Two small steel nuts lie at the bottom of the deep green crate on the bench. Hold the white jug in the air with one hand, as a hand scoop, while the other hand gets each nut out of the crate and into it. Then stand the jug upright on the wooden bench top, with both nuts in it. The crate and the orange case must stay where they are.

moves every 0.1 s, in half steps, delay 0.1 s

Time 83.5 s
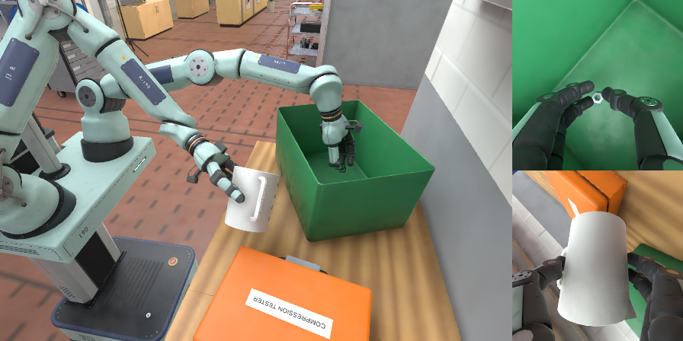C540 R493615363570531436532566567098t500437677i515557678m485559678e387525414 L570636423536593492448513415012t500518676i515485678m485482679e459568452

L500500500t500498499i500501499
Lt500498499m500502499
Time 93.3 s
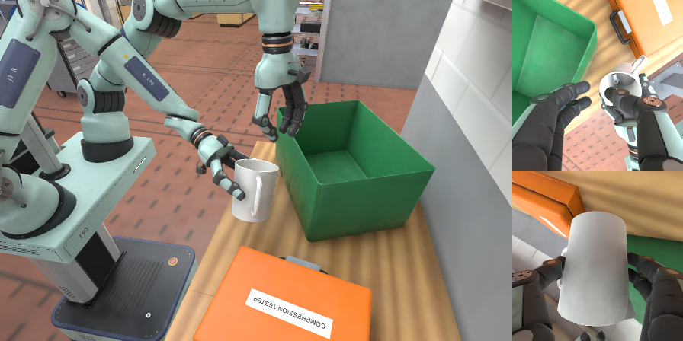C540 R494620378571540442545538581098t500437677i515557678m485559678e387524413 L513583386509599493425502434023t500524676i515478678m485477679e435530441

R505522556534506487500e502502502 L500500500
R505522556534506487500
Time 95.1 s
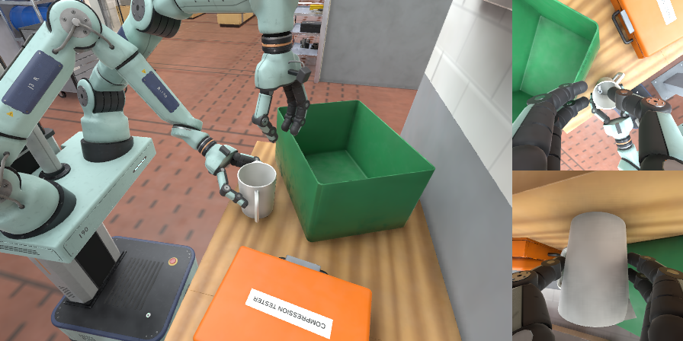C540 R496639395575547454553499585101t500435676i515558678m485560678e394533418 L513583386510599494425504434036t500530676i515472678m485472678e435530440

Ri500501500m500501500 Li500495500
Rt500496500i500505500m500505500
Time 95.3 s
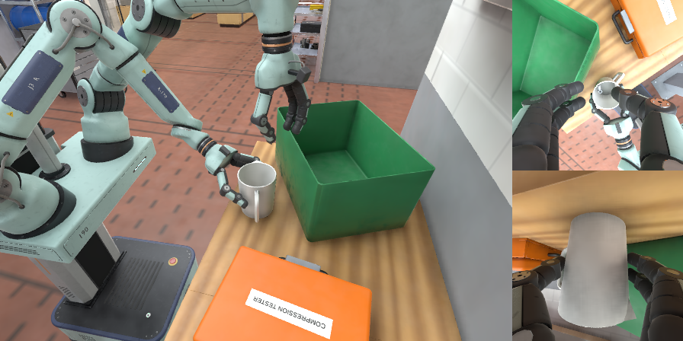C540 R496640395575548454553499585102t500434676i515558678m485560678e394533418 L513583386510599494425504434048t500536676i515466678m485466678e435530440

Ri500507500m500505500
Rt500498500
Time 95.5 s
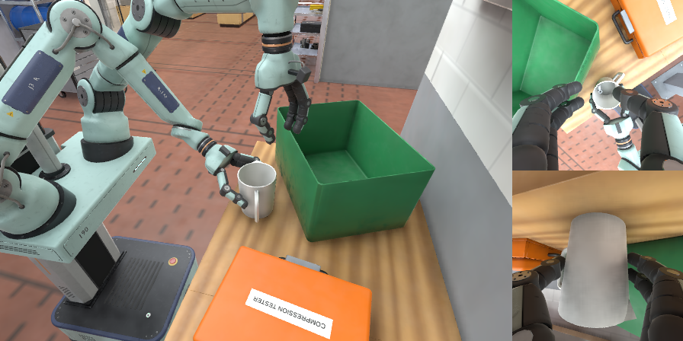C540 R496640395575548454553500585105t500433677i515560678m485562678e394533418 L513583386510599494425504434051t500538676i515464678m485464678e435530440

hold
Rt500501500
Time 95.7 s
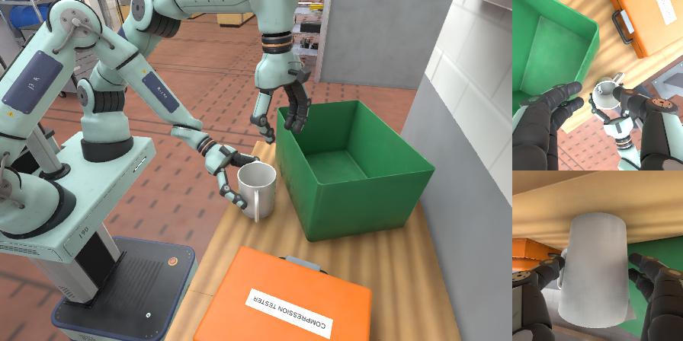C540 R496640395575548454553500585111t500431677i515564678m485565678e394533418 L513583386510599494425504434051t500538676i515464678m485464678e435530440

hold
R490494504500498500500t500499500i500503500m500503500
R472482513500494500500t500495500i500506500m500506500e480474488
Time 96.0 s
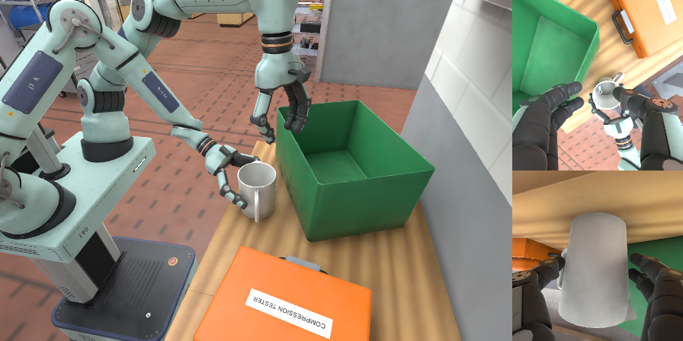C540 R496640395575548454553500585111t500432677i515565678m485565678e394533418 L513583386510599494425504434051t500538676i515464678m485464678e435530440

R448466521500488500500i500506500m500506500e458454481
R429448525500482500500t500496500e434438477
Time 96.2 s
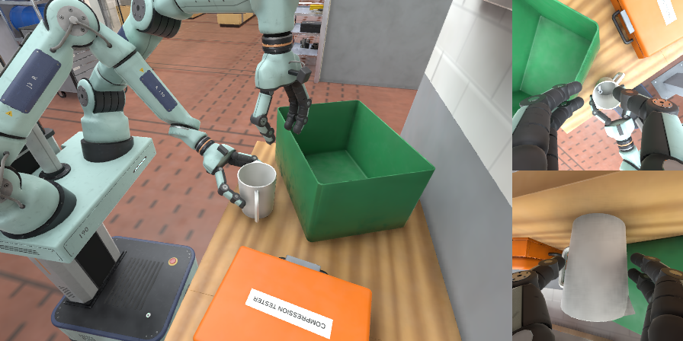C540 R493638396576548455551499586115t500431677i515568678m485568678e392531417 L513583386510599494425504434051t500538676i515464678m485464678e435530440

R422436520500478500500e419428466
R422430512500474500500e417422446
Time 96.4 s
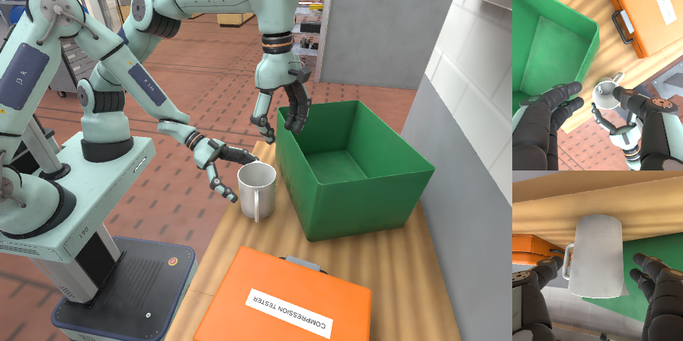C540 R486633399579548460545499589121t500428677i515571678m485571678e386525414 L513583386510599494425504434051t500538676i515464678m485464678e435530440

R432436503500476500500e427432441
R450450501500480500500e445448447
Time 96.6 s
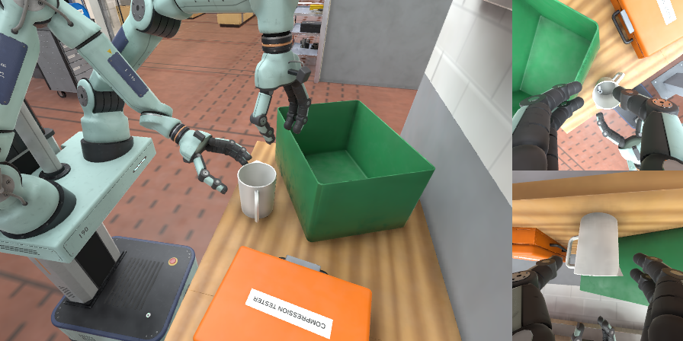C540 R478626401582548468537499593122t500427677i515571678m485572678e377517409 L513583386510599494425504434051t500538676i515464678m485464678e435530440

R470470501500488500500
R488488502
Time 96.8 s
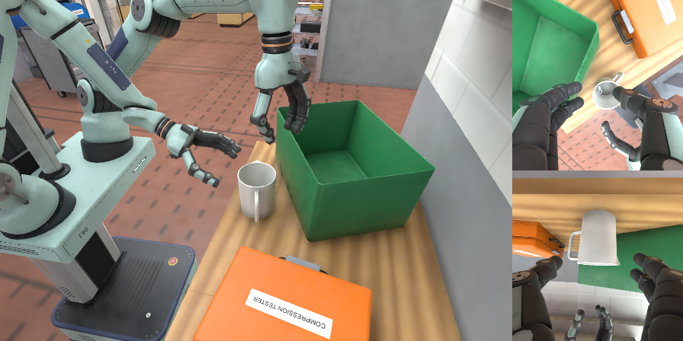C540 R472620401584548475529499596122t500427677i515571678m485572678e371511403 L513583386510599495425504434051t500538676i515464678m485464678e435530440

hold
hold
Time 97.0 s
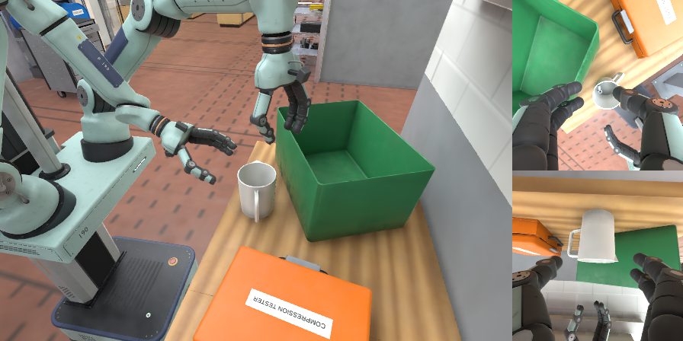C540 R471619401585548477527499596122t500427677i515571678m485572678e369509401 L513583386510599494425504434051t500538676i515464678m485464678e435530440

hold
R500498498
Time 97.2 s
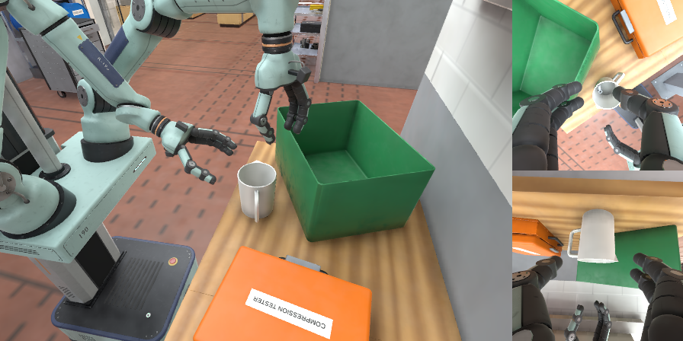C540 R471619402585548476527499596122t500427677i515571678m485572678e369509401 L513583386510599494425504434051t500538676i515464678m485464678e435530440

hold
R500500500
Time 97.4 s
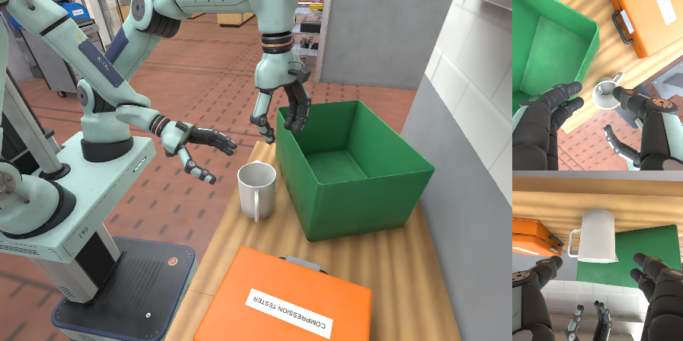C540 R471618401585548476528499596122t500427677i515571678m485572678e369509401 L513583386510599494425504434051t500538676i515464678m485464678e435530440

hold
hold
hold
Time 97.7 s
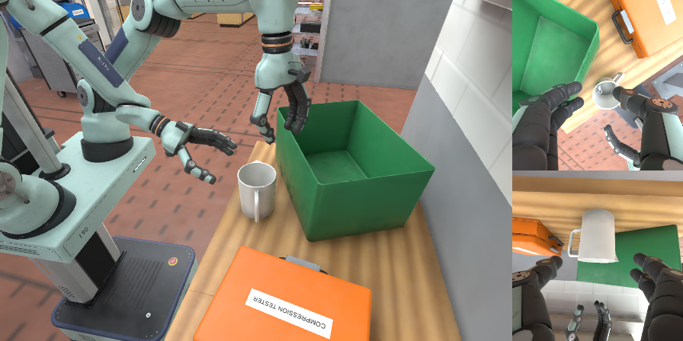C540 R471618401585548476528499596122t500427677i515571678m485572678e369509401 L513583386510599494425504434051t500538676i515464678m485464678e435530440

hold
hold
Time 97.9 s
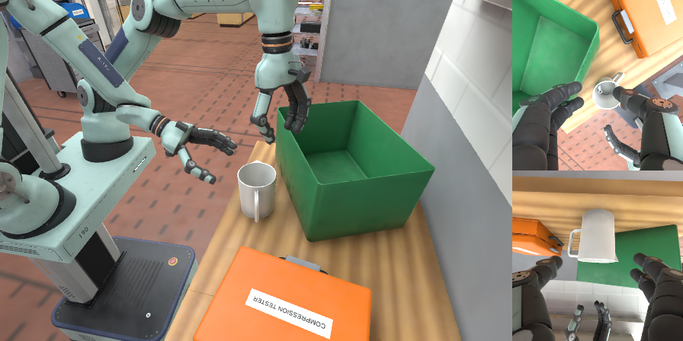C540 R471618401585548476528499596122t500427677i515571678m485572678e369509401 L513583386510599494425504434051t500538676i515464678m485464678e435530440

hold
hold
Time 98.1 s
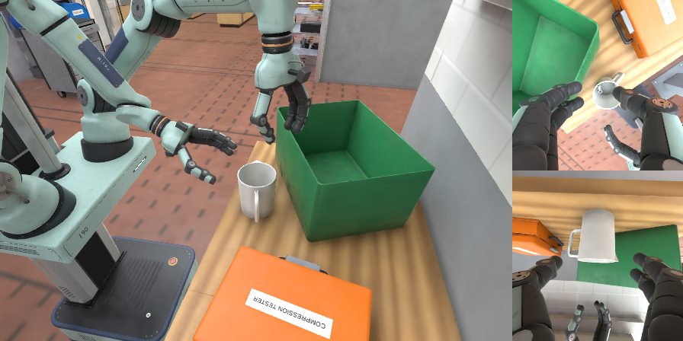C540 R471618401585548476528499596122t500427677i515571678m485572678e369509401 L513583386510599494425504434051t500538676i515464678m485464678e435530440

hold
hold
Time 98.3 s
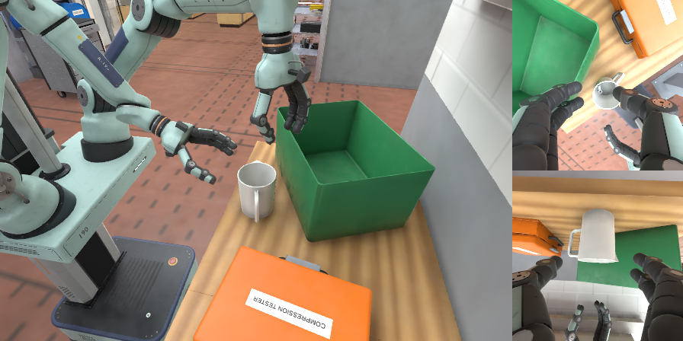C540 R471618401585548476528499596122t500427677i515571678m485572678e369509401 L513583386510599494425504434051t500538676i515464678m485464678e435530440

done
